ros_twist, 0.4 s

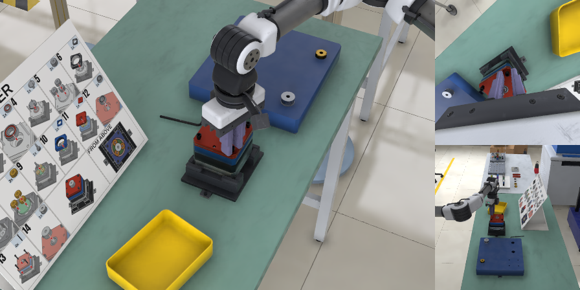R 669 278 119, 0 0 -100, 19 98 0, 17. Camera 203 979 1024, 39 -55 -73, -81 -59 1

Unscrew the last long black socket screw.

twist: {linear: {x: 0.000, y: 0.000, z: 0.000}, angular: {x: 0.01, y: 0.03, z: -2.04}}
gripper: {position: 0.016}
